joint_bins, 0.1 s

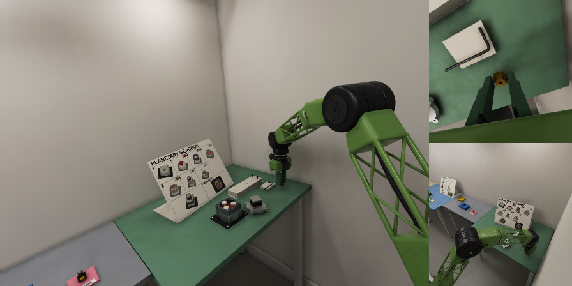R joints 10 32 87 0 61 -21, 881 -141 29, 0 0 -100, 20 -98 0, 25. Torso joints 268. Camera 76 469 548, 92 -31 -26, -35 -93 -11

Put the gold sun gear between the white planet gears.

126 125 126 128 133 128 1 128
